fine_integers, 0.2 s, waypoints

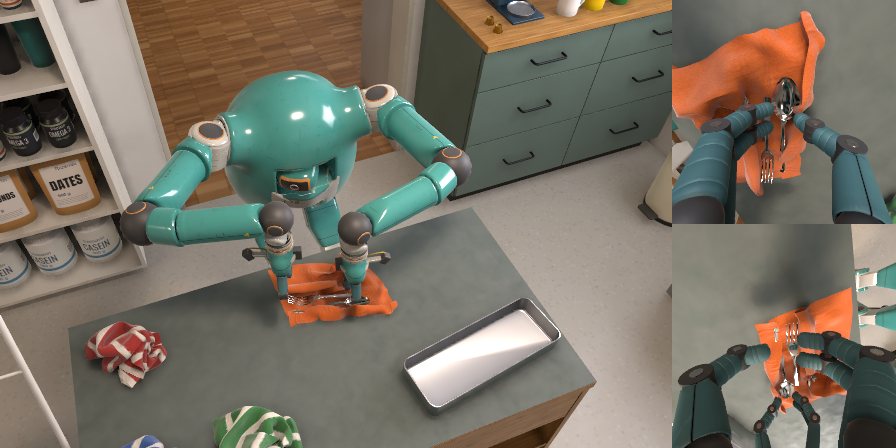R 470 -149 960, -1 0 -100, -97 25 1, 26, tips 0 -22 130, 12 21 131, -12 21 130. L 513 8 916, 0 1 -100, 98 -19 0, 21, tips 0 19 146, 12 -19 147, -12 -19 147. Base. Camera 1274 -280 2101, -62 20 -76, 32 95 -1
47026,-14861,96044,19114,-24796,-148,2578,0,-2219,12959,1151,2078,13071,-1152,2060,13046,51315,769,91608,-24217,-19922,-15,2139,0,1929,14554,1152,-1892,14690,-1152,-1949,14683,0,0,0

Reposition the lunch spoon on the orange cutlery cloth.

46911,-15281,96028,19114,-24793,-143,2574,0,-2193,12996,1152,2107,13084,-1151,2087,13073,50997,-406,91526,-24177,-19987,-17,1586,0,1547,14493,1152,-1502,14627,-1151,-1611,14619,2,-5,0
